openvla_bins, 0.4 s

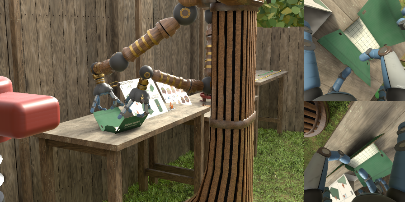R -107 83 2463, -26 88 39, -77 -43 47, 43, tips 0 -30 161, 146 0 157, 0 33 163, -146 0 157. L -278 60 2604, 28 96 -6, 77 -26 -59, 41, tips 0 33 163, 147 0 157, -1 -28 160, -146 0 157. Base. Camera 615, -1 -98 -17

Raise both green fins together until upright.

127 126 128 128 127 129 60 128 126 129 128 128 128 128 128 128 128 128 128 129 127 127 127 127 127 58 128 128 128 128 128 128 129 125 130 128 128 128 128 128 128
